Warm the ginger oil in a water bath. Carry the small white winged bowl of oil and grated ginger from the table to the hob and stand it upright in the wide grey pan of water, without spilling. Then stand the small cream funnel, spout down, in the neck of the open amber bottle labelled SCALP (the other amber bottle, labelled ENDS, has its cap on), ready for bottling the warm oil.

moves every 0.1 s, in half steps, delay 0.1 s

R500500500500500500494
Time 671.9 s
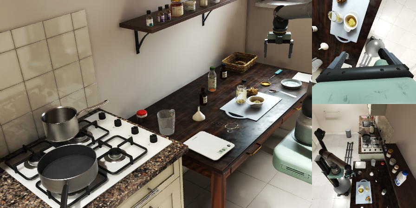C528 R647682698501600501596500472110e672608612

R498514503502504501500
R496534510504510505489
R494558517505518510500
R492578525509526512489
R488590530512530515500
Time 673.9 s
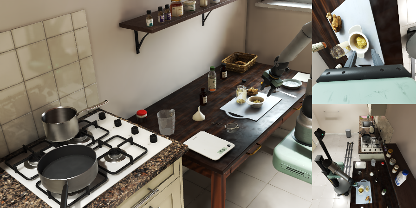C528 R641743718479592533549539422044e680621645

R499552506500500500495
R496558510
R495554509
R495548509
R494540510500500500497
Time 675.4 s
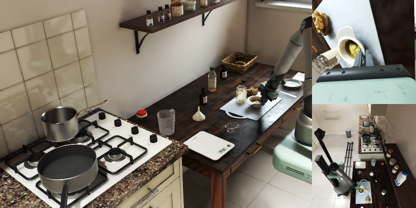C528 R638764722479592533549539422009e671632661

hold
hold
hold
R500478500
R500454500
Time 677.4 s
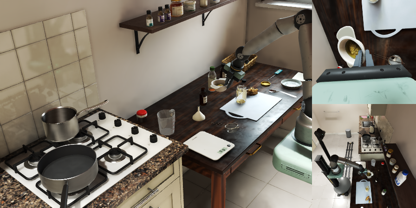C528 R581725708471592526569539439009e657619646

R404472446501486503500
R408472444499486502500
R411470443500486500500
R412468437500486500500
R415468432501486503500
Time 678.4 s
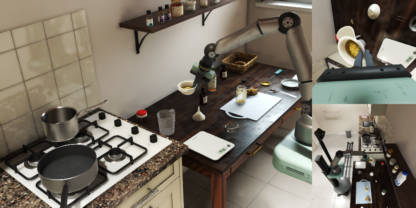C528 R534708672465592518582539459009e636620640

R436460416499488502500
R442460415501488503500e471504487
R443460413502488501500
R441460412500488500500
R443460413499488502500
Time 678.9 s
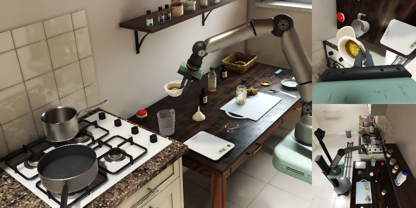C528 R517697649463592514586540469009e627620636

R448464421499488502500
R454466430500490500500
R464476448500492500500
R475482464
R489490484499498502500
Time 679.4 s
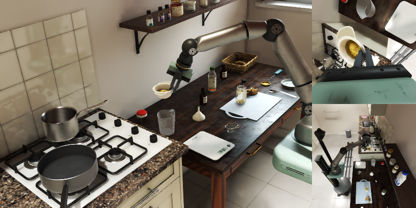C528 R505688630462592510589539476009e617623631

R496498495
hold
hold
hold
hold
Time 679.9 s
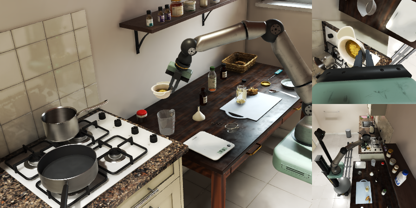C528 R504688629462592510589539477009e616624631

hold
hold
B500503500
B500509500
B500517500
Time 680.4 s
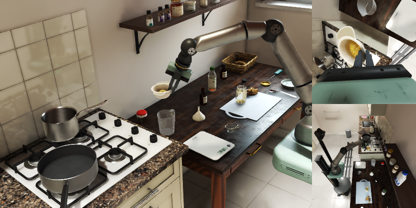C528 R503688628462592510589540477009e616624630

B500525500
B500533500
B500540500
B500546500
B500551500
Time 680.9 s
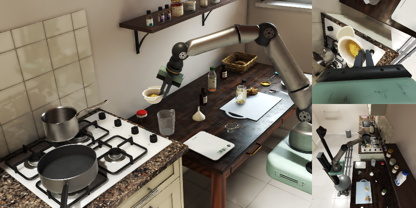C528 R492688616462592510589540477009e606624619

B500556500
B499560500
B499564500
B500567500
B500569500
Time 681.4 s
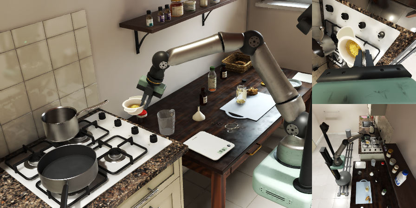C528 R470688591462592510589540477009e585624596

B500571500
B500571500
B500570500
B500568500
B500566500
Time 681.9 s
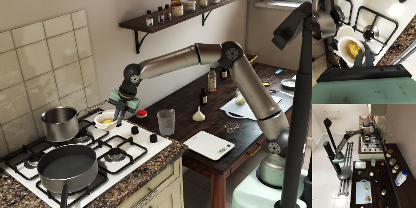C528 R444688562462592510589539477009e559624567

B500562501
B499558501
B499554500
B501549500
B501543500
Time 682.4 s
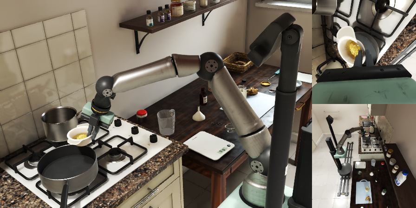C528 R422688538462592510589540477009e536624542

B499536500
B499529500
B500521500
B501514500
hold
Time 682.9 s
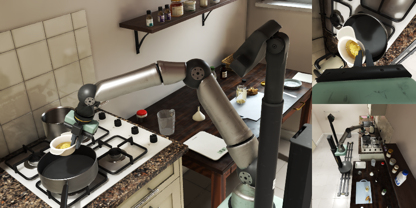C528 R411688525462592510589539477009e524624528

hold
hold
hold
hold
hold
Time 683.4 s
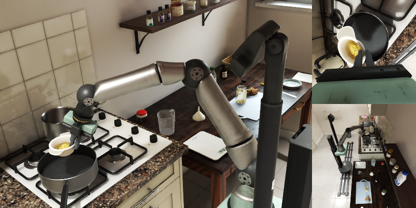C528 R411688525462592510589539477009e523624527

hold
R501520503
R500542504
R498562508
R500574507
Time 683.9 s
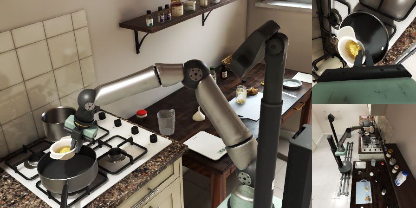C528 R410694526462592510589539477009e522624528

R500578504
R499572502
R500554500
R502536501
R500524500
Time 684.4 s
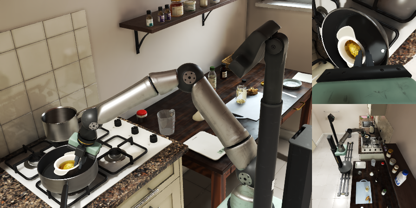C528 R410712527462592510589540477009e518628530

R500520500
hold
hold
hold
hold
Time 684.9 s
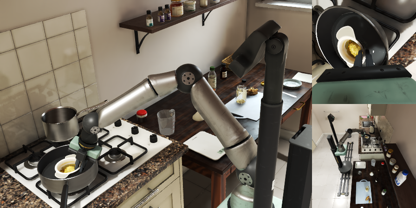C528 R410715526461592510589540477009e517629530

hold
hold
hold
R502502501498500499520
R503498499
